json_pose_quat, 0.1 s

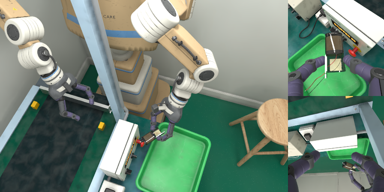R 444 67 1046, 15 45 -88, -96 27 -2, 55, tips 0 -36 146, 0 35 147. L 418 316 960, 52 -29 -81, -65 -74 -15, 28, tips 0 21 145, 0 -24 146. Camera 694 396 1780, -43 -18 -88, -32 95 -4
{"right": {"position": [0.444, 0.067, 1.046], "rotation": [0.200, -0.589, 0.771, 0.138], "gripper": 0.055, "thumb": [0.000, -0.036, 0.146], "index": [0.000, 0.035, 0.147]}, "left": {"position": [0.418, 0.316, 0.960], "rotation": [0.037, 0.881, -0.357, 0.307], "gripper": 0.028, "thumb": [0.000, 0.021, 0.145], "index": [0.000, -0.024, 0.146]}}

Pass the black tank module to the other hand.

{"right": {"position": [0.448, 0.072, 1.043], "rotation": [0.210, -0.606, 0.754, 0.140], "gripper": 0.056, "thumb": [0.000, -0.037, 0.146], "index": [0.000, 0.036, 0.147]}, "left": {"position": [0.423, 0.297, 0.977], "rotation": [0.060, 0.852, -0.426, 0.297], "gripper": 0.013, "thumb": [0.000, 0.001, 0.137], "index": [0.000, 0.007, 0.132]}}
